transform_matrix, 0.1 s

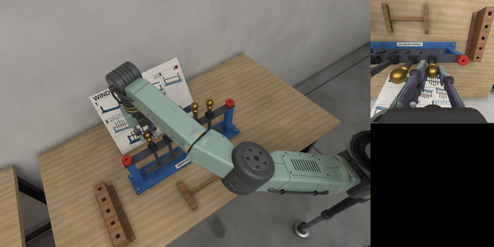R 805 252 273, 0 0 -100, 34 94 0, 27. Base. Camera 398 462 874, 43 -42 -80, -78 -62 -9
matrix: -0.941 0.340 0.002 0.805 0.340 0.941 0.003 0.252 -0.001 0.004 -1.000 0.273; gripper: 0.027
base: 0.000 0.000 0.000

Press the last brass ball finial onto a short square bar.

matrix: -0.941 0.340 0.001 0.805 0.340 0.941 0.000 0.252 -0.001 0.000 -1.000 0.267; gripper: 0.000
